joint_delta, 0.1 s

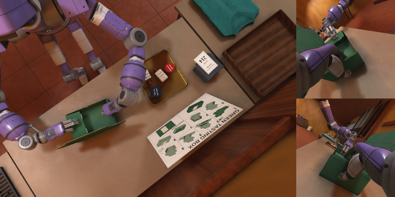R joints 68 41 -39 79 126 -69 -85, 511 -104 65, 2 62 -79, 3 79 62, 58, tips 15 10 124, 24 83 125, 7 84 125, -10 40 66. L joints 82 40 -52 87 93 -74 -60, 522 113 49, 3 -7 -100, 3 100 -6, 26, tips 15 -26 124, 24 -67 125, 6 -67 125, -10 -40 66. Torso joints 334. Base. Camera 711 245 1179, -14 6 -99, 42 91 0

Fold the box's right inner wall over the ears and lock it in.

R498488497477493495485499t500501500i500499500m500500500r500500500 L500488490477498492493499t500500500i500500500m500500500r499498507 B500500500
